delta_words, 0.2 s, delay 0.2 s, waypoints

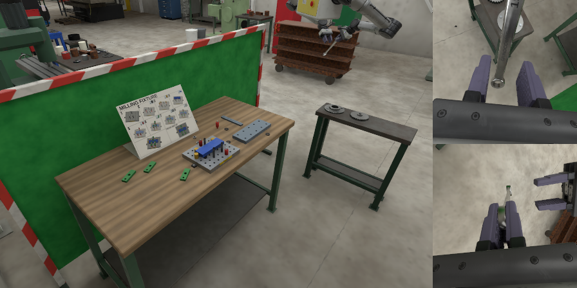R 987 509 2236, -48 72 50, -18 -64 75, 7. L 960 546 2354, 18 65 -74, -97 0 -23, 36. Base. Camera 1739, 0 57 82, 100 1 0

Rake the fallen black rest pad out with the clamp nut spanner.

R up 1 tipright 1 close 7 L right 0 tipaway 0 B608573554
